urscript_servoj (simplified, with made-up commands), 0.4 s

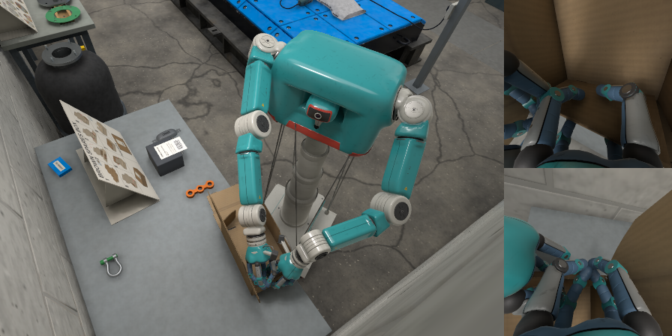R joints 85 -6 -122 21 -17 13 -102, 660 111 942, 56 57 -60, 47 -82 -33, 4, tips 0 -10 122, 9 0 123, 0 8 121, 1 0 117. L joints 48 22 -37 68 46 -65 45, 616 129 897, 41 -30 -86, -91 -21 -36, 27, tips 0 25 121, 15 0 120, 0 -15 121, -14 0 120. Torso joints 527. Base. Camera 965 198 1953, -53 -28 -80, -52 85 5
right: servoj([1.4763, -0.1002, -2.1286, 0.3615, -0.3031, 0.2299, -1.7817])
right: rq_move(247)
right: set_thumb([0.000, -0.010, 0.122])
right: set_index([0.009, 0.000, 0.123])
right: set_middle([0.000, 0.008, 0.121])
right: set_ring([0.001, 0.000, 0.117])
left: servoj([0.8458, 0.3844, -0.6467, 1.1818, 0.7943, -1.1357, 0.7769])
left: rq_move(201)
left: set_thumb([0.000, 0.025, 0.121])
left: set_index([0.015, 0.000, 0.120])
left: set_middle([0.000, -0.015, 0.121])
left: set_ring([-0.014, 0.000, 0.120])
set_torso([0.527])
set_base([0.000, 0.000, 0.0000])

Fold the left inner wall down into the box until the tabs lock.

right: servoj([1.4476, -0.1275, -2.1002, 0.2907, -0.3062, 0.2808, -1.8110])
right: rq_move(255)
right: set_thumb([0.000, -0.006, 0.120])
right: set_index([0.004, 0.000, 0.121])
right: set_middle([0.000, 0.006, 0.121])
right: set_ring([-0.004, 0.000, 0.119])
left: servoj([0.8503, 0.3814, -0.6464, 1.1759, 0.7994, -1.1368, 0.7739])
left: rq_move(209)
left: set_thumb([0.000, 0.024, 0.121])
left: set_index([0.013, 0.000, 0.119])
left: set_middle([0.000, -0.011, 0.119])
left: set_ring([-0.010, 0.000, 0.119])
set_torso([0.526])
set_base([0.000, 0.000, -0.0003])
